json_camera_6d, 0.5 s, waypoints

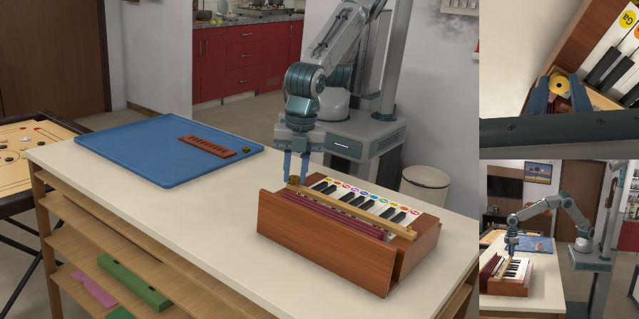R 126 40 1028, -5 92 38, 99 9 -7, 26. Base. Camera 551, 4 -92 -39
{"arm": {"position": [0.126, 0.040, 1.028], "rotation": [0.099, -0.376, 0.921, 0.994, 0.085, -0.072], "gripper": 0.026}, "base": [0.000, 0.000, 0.000]}

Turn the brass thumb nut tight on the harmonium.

{"arm": {"position": [0.126, 0.038, 1.027], "rotation": [-0.577, -0.340, 0.743, 0.816, -0.186, 0.548], "gripper": 0.037}, "base": [0.000, 0.000, 0.000]}
